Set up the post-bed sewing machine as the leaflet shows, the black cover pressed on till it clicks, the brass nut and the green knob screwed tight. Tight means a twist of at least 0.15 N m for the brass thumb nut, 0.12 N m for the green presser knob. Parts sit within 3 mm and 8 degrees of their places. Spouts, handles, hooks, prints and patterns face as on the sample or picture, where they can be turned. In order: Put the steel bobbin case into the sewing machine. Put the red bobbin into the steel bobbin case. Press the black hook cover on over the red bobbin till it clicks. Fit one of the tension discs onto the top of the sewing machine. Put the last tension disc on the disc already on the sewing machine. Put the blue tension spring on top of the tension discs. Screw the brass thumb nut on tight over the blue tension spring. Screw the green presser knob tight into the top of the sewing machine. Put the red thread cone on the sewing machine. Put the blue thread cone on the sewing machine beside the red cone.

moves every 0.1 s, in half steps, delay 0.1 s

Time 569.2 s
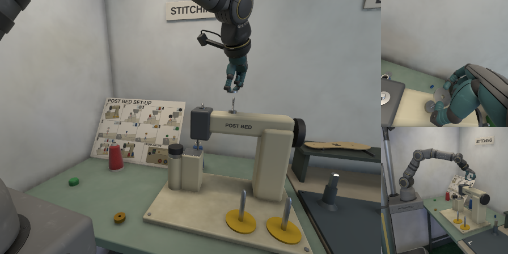C515 R532509382489599510566500575017t512516591i515554592m505537555e460457309

hold
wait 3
R499500502
hold
hold
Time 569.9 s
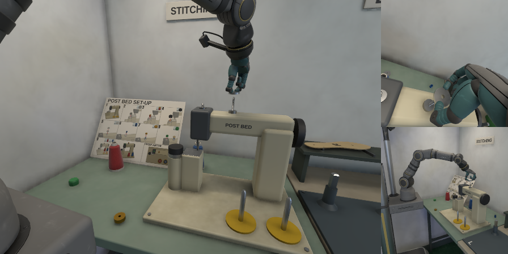C515 R532510382489599510566500575017t512516591i515554592m505537555e460457309

hold
R502504501494500510500
R502508501490500517500
R502512501490500517500
R502514501
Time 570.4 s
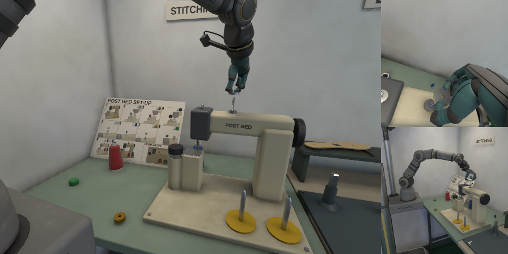C515 R532510382483598507566506575017t512516591i515554592m505537555e462460312

R502514500
R500514500
R500510500
hold
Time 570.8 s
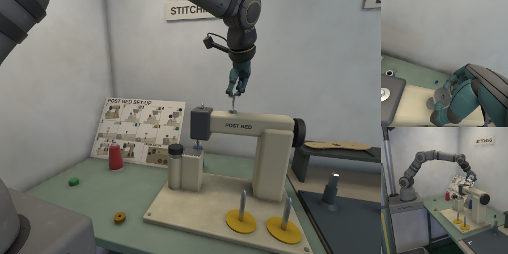C515 R532513382481598505565509575017t512516591i515554592m505537555e463460312

hold
Rt501501499m500500501
hold
hold
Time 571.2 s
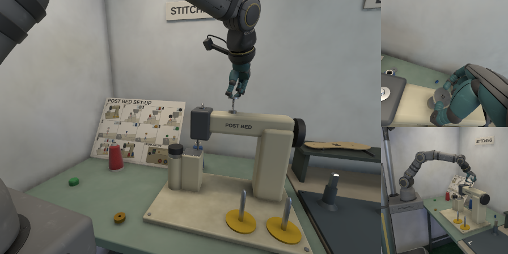C515 R532513382481598505565509575017t513516590i515554592m505537556e463460312

R500510500
R500520500
R500530500
R500532500
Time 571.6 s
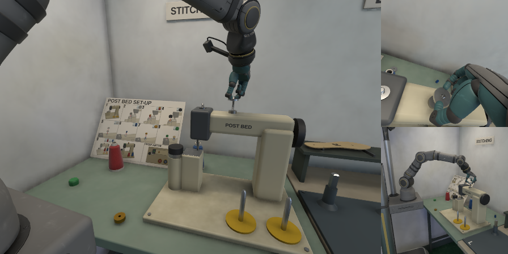C515 R532516382481598505565509575017t513516590i515554592m505537556e463461312

R500534500
R500532502i500497499
R500522502t500501500i500499500
Rt500499500i500501500
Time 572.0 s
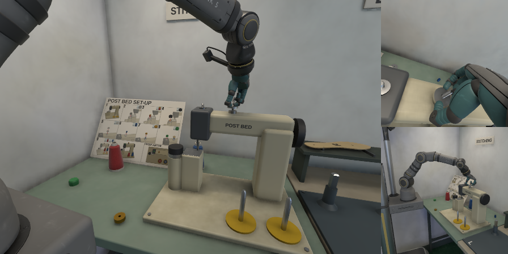C515 R532521382481598505565509575017t513516590i515554592m505537556e464461312

Rt500498500i500502500
Rt500497500i500502500
R500500500t499496500i499506500m500500501
Rt498495500i499511499m500500503
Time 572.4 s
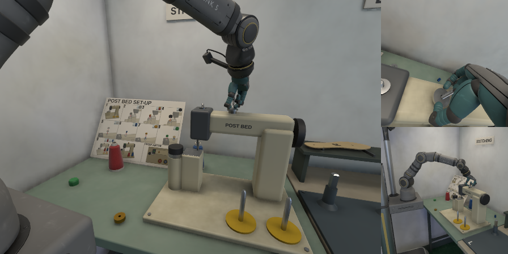C515 R532521382481598505565509575021t513513591i515556592m505537557e464461312

Rt499497500i499509499m500500504
Rt501500500m500500504
Rt501502500m500500503
R500500500m500500502
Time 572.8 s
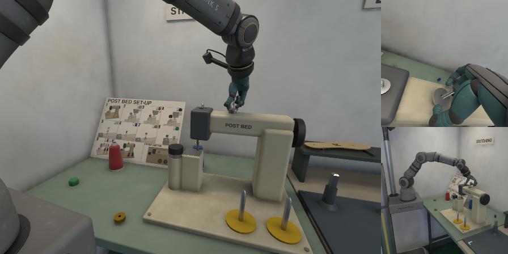C515 R532521382481598505565509575027t513512591i514565591m505536561e464461312

Rt500502500
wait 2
R500486500
R496470501500498500500
R484448502500492500500
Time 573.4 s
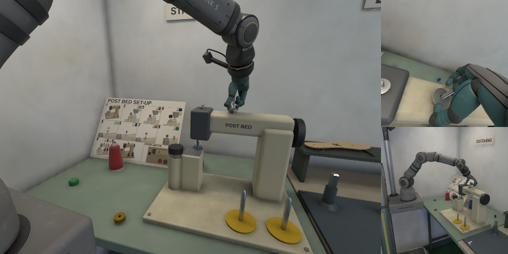C515 R532520382481598505565509575025t513513591i514565591m505536562e464461312

R467440502500482500500
R444452499500470498500
R422472494499462496500
R410474484499456494500
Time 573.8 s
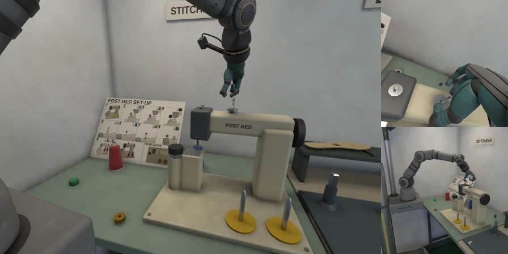C515 R524512382481598502554508584025t513513591i514565591m505536562e460457309

R407470479499456494500
R421480480499462496500
R441500487500472498500
R468510495500484500500
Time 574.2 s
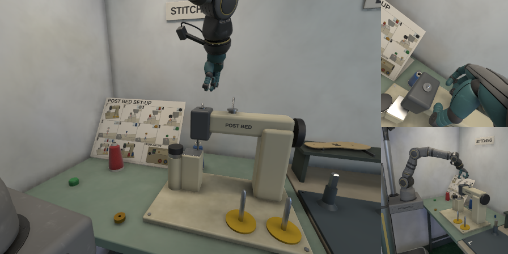C515 R510509379485599498534507594025t513513591i514565591m505536562e452452304

R487508499500492500500
hold
hold
hold
B503499500
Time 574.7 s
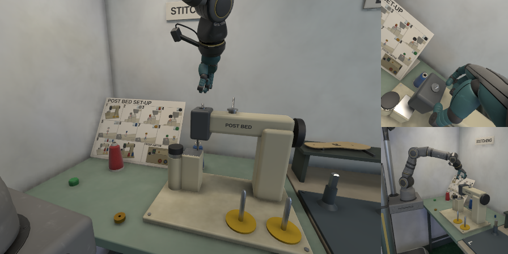C515 R509510379485599497531507595025t513513591i514565591m505536562e452452304

B511495500
B523489500
B536484500
B547479500
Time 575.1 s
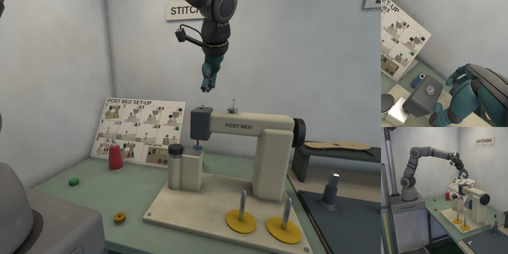C515 R514510384485599498531507595025t513513591i514565591m505536562e458452310

B555476500
B560473499
B562472499
B562472500
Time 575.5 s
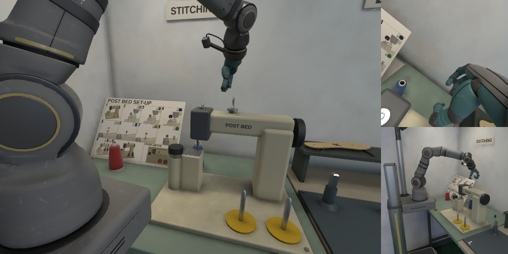C515 R532510403485599498531507595025t513513591i514565591m505536562e475452328

B558474500
B551478500
B541482500
B530487500
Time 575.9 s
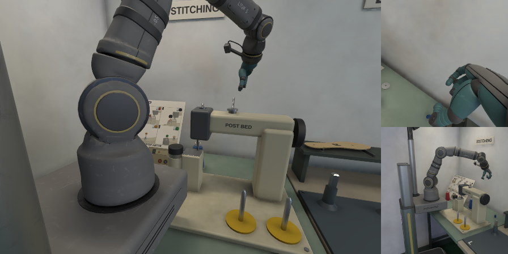C515 R549510420485599497531507595025t513513591i514565591m505536562e491452345

B518492500
hold
hold
hold
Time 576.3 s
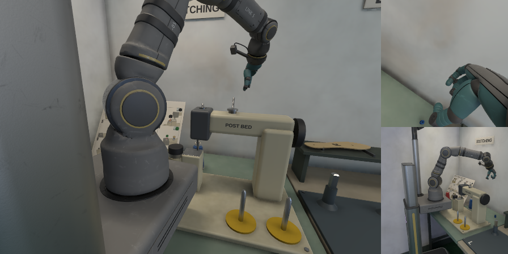C515 R552510423485599497531507595025t513513591i514565591m505536562e494452348

R500500500
hold
hold
hold
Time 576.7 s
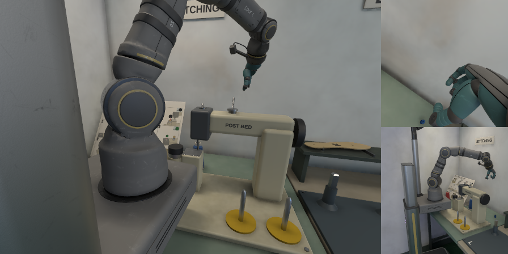C515 R552510423485599497531507595025t513513591i514565591m505536562e494452348

R496508507500492500500t500499500i499501500
R489520515502482500500
R479552524501468498500
R470582528501462498500
R462606530501456498500
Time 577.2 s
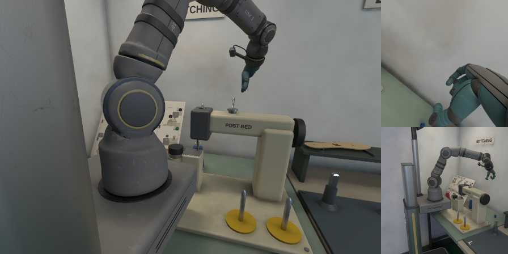C515 R549515426486599496520506598027t513512591i513566591m505536562e497454350

R456616529504454499500
R451618526504454499500
R448618523504454499500
R443616520503454497500
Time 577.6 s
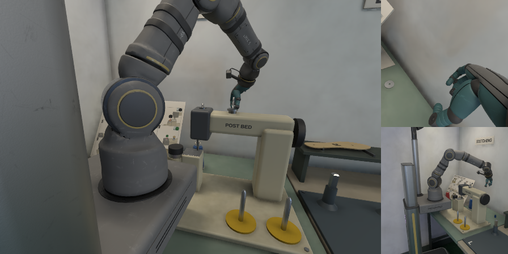C515 R542534430488599494494505600027t513512591i513566591m505536562e504458354

R439612521504454499500
R437608519504454499500
R436606517504454499500
R436602517504454499500
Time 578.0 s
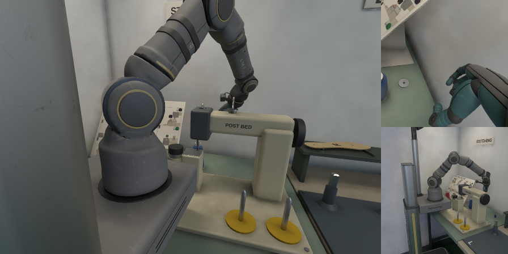C515 R532553434491599494468503595027t513512591i513566591m505536562e511465359

R436598515504454499500
R436592517502454500500
R436590517502454500500
R440590516502454501500
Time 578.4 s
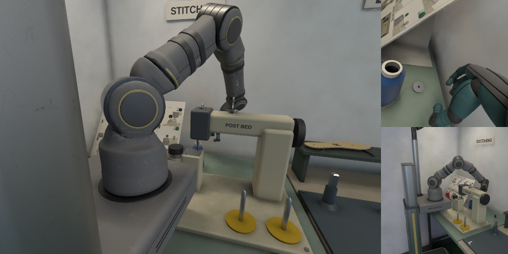C515 R521569436493600493444502583027t513512591i513566591m505536562e516475366

R444590515504458501500
R458582512504466501500
R471568507502478500500
R484544504502488500500
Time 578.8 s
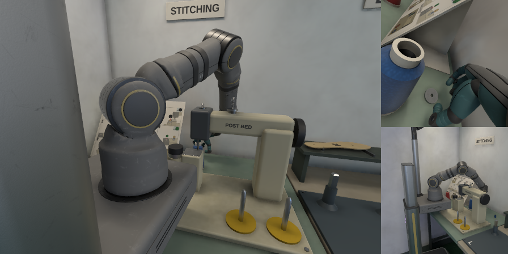C515 R512584439494600493426500567027t513512591i513566591m505536562e519486372

hold
hold
hold
hold
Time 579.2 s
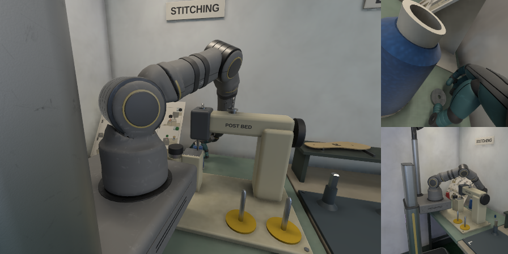C515 R511588439494600494424500565027t513512591i513566591m505536562e520488373

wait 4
R501508498
R501516498
R501524498
R501524498
hold
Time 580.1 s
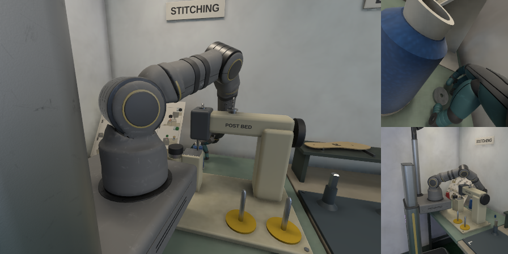C515 R511591439494600494424500565027t513512591i513566591m505536562e520491373

R500508500
R500504500t500503500i500497500
Rt501505500i501495500
hold
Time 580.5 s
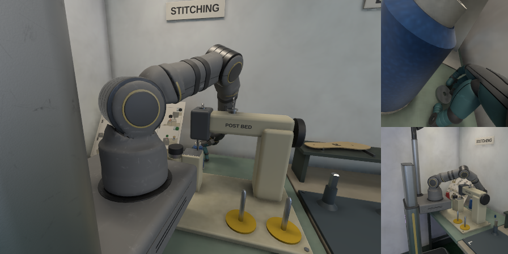C515 R511592439494600494424500565026t513513590i513565591m505536562e520491374

Ri501495500
Ri500495500
hold
Rt499496500i500496500
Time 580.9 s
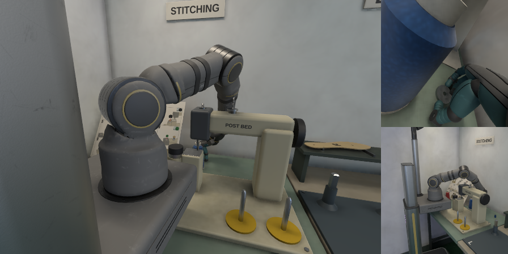C515 R511592439494600494424500565018t514517590i514559591m505536562e520491374

Rt500496500i501496500
Ri501496501
Rt500497501i500496501
hold
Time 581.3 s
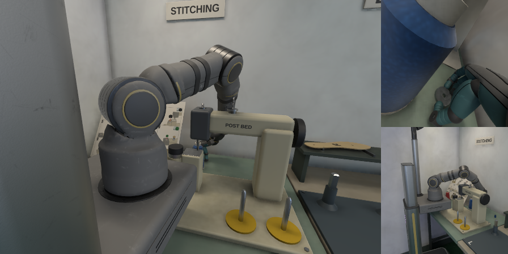C515 R511592439494600494424500565019t513515590i515555591m505536562e520491374

Rt500500501i500499499
Rt500503499i501497498m500500498
Rt500505499i501496497m500500497
Ri501496498
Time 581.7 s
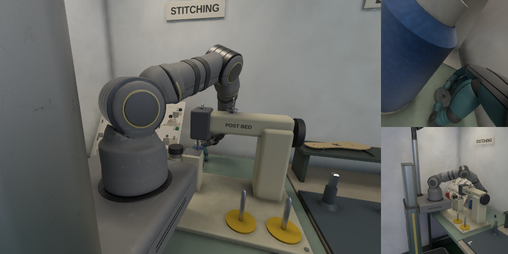C515 R511592439494600494424500565017t514516590i515554591m505537560e520491374

Rt500505499i501494498m500500497
Ri501493498m500500497
Rt500504499
Rm500500497
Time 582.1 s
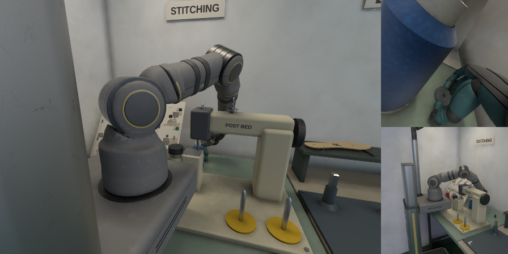C515 R512592439494600494424500565016t514518590i515555591m505537557e520491374

hold
hold
R500492500m500500498
R500478500
R500458498
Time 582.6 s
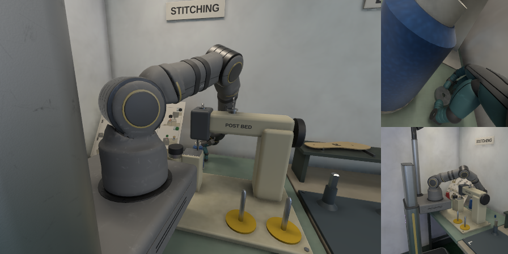C515 R512592439494600494424500565016t514518591i515555592m505537554e520490373

R501440496m500501499
R504414493
R509394487498502500500
R513378478498504500500
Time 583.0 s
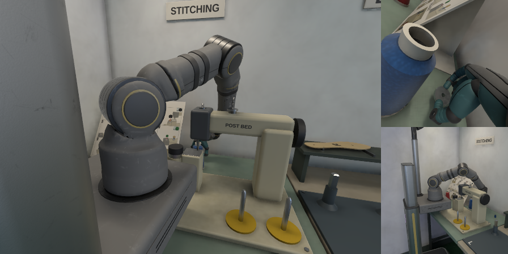C515 R512581438494600494424500565016t514518591i515555592m505537553e518481370

R517372467498506500500
R523374458500508500500
R527378448500510500500
R533384439500512500500
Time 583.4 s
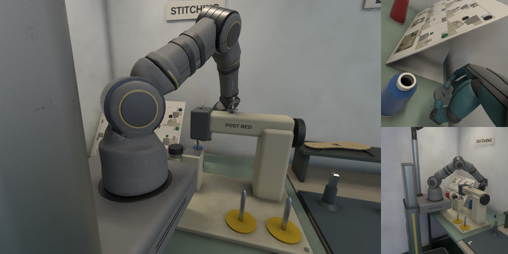C515 R515560433495600494426500568016t514518591i515555592m505538553e512467360

R535388432499516502500
R538392427499518502500
R538392427499520502500
R536392426500522500500
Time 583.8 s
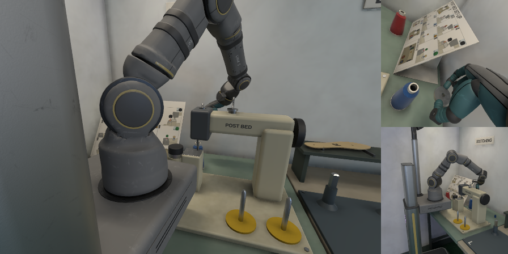C515 R521541421493600494433500574016t514518591i515555592m505538553e503456349

R533392424498524500500
R531394423498524500500
R528396421499526502500
R525400414500526502500
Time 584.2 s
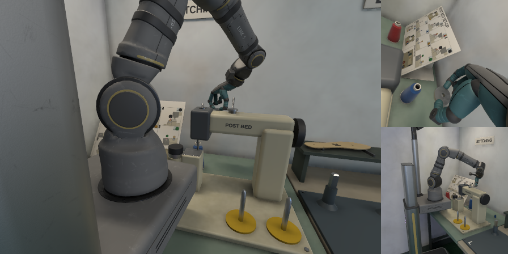C515 R526523409493600495444500583016t514518591i515555592m505538553e490450341

R523408406500526500500
R520428396498524500500
R520448394498522500500
R516484412499516502500t498503498
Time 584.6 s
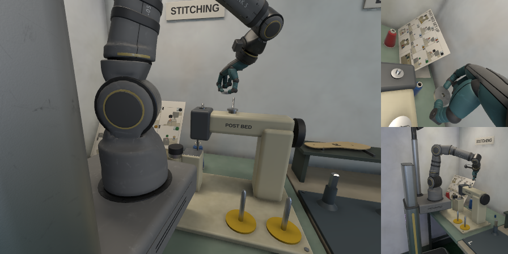C515 R530508393492600496457500590016t514518591i515555592m505538553e478447338

R511512436499510502500
R506522466
R505516485498502500500
hold
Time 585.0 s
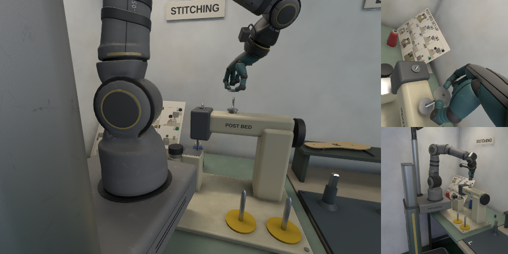C515 R531509382491600497463500593016t513518591i515556592m505538553e475447337

hold
R500500502
hold
hold
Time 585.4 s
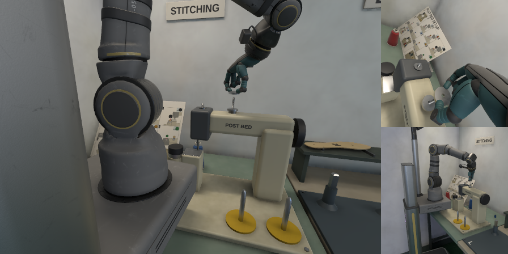C515 R531509382491600496463500593016t513518591i515556592m505538553e475447337

hold
R501500504
hold
hold
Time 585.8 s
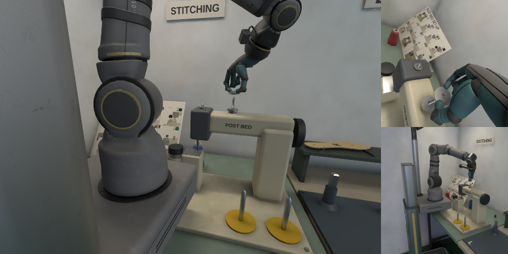C515 R531509382491600496463500593016t513518591i515556592m505538553e475447337

hold
hold
R502504501491500504500
R502510501481500509500
R502514501481500509500
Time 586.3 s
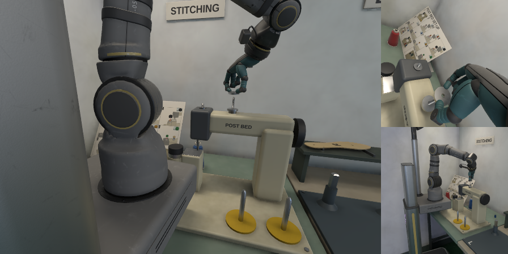C515 R531510382489599492463503593016t513518591i515556592m505538553e477447337

R502516501
R500514500
R500514500
hold
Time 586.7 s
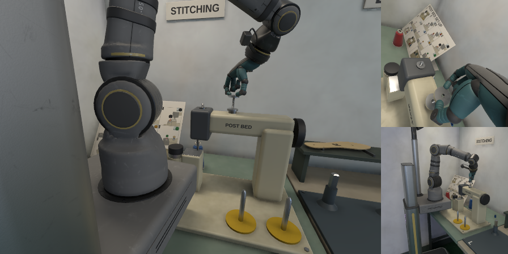C515 R531512382487598487463507593016t513518591i515556592m505538553e479447337

hold
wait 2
R500510502
R500518502
R500526502
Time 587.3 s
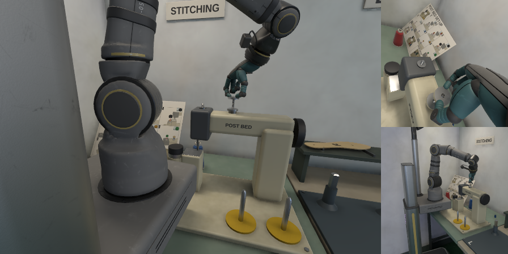C515 R531514382487598488463507593016t513518591i515556592m505538553e480447337

R502528500
R502528500
R500526500t500502499i500494498
R500518502t500501499i500498499
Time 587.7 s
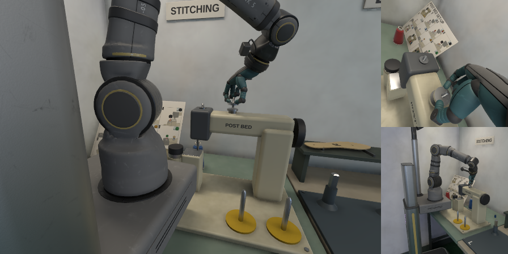C515 R531519382487598488463507593016t513518591i515556592m505538553e481447337

R500510502t500499500i500501500
Rt500498500
Rt499497500i500502500
Rt500497500i500504500
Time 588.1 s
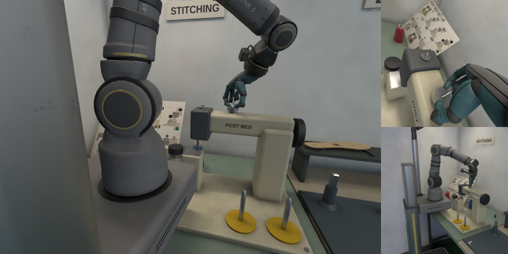C515 R531520382487598488463507593018t513517591i515556592m505538553e481447337

Rt500494500i499510500m500499504
Rt500496499i499508499m500500505
Rt501499499m500500505
Rm500500505
